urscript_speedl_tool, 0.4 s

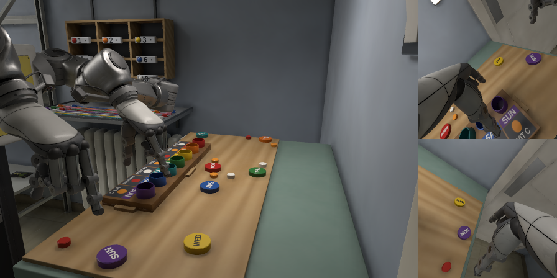R -212 215 420, 0 100 0, 90 0 -44, 73, tips 9 -10 133, 16 111 135, 6 47 80, -11 44 71. L -141 250 637, 0 100 0, -86 0 51, 74, tips 9 10 133, 16 -112 134, 6 -47 80, -11 -43 71. Base. Camera 1208, 0 28 96, 100 0 0

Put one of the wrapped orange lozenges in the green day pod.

speedl(in_tool([0.004, -0.011, 0.010, 0.00, 0.00, -0.03]), a=5) # right
rq_move(118) # right
set_thumb([0.005, 0.036, 0.002]) # right
set_index([0.000, -0.033, 0.004]) # right
set_middle([0.000, 0.000, 0.000]) # right
set_ring([0.000, 0.000, 0.000]) # right
speedl(in_tool([-0.053, -0.002, 0.000, 0.00, 0.00, -0.21]), a=5) # left
rq_move(121) # left
set_thumb([0.005, -0.031, 0.002]) # left
set_index([-0.001, 0.040, 0.004]) # left
set_middle([0.000, 0.000, 0.000]) # left
set_ring([0.000, 0.000, 0.000]) # left
set_base([0.000, 0.000, 0.000])
